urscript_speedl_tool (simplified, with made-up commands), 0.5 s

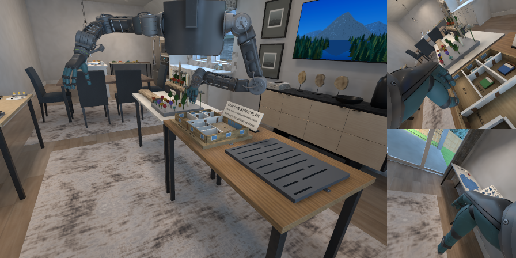R -522 160 937, 0 100 0, -17 0 -99, 96, tips 15 -12 123, 21 106 124, 4 106 125, -13 107 122. L 2 334 1367, -3 100 6, 40 6 -91, 30, tips 15 -24 125, 24 -69 125, 6 -70 125, -10 -41 66. Base. Camera 1366, 1 37 93, 100 -2 0

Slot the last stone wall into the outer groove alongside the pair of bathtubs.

halt
